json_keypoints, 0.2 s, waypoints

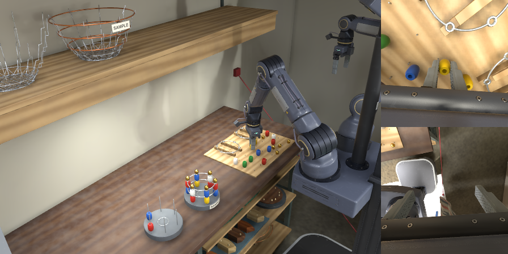R 279 -377 377, 0 0 -100, 0 -100 0, 110. L 480 49 31, 0 0 -100, 80 -60 -1, 19. Base. Camera -429 1287 993, 65 -59 -48, -69 -73 -4
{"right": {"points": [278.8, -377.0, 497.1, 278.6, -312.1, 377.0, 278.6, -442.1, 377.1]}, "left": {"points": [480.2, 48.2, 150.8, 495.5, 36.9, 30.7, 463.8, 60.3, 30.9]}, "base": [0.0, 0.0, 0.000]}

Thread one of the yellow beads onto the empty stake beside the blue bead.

{"right": {"points": [278.7, -376.8, 497.1, 278.5, -312.0, 377.0, 278.5, -442.0, 377.2]}, "left": {"points": [479.9, 53.2, 180.9, 491.8, 44.5, 60.8, 467.5, 62.5, 60.9]}}
